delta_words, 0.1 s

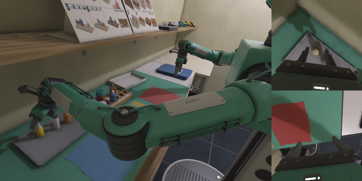R 369 384 1067, 0 100 0, 50 0 87, 110. L -379 462 488, -49 87 1, 3 1 100, 54. Base. Camera 546, 5 48 88, 99 -10 0

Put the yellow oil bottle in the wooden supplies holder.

R right 0 L left 5 down 5 tipaway 0 B500500500
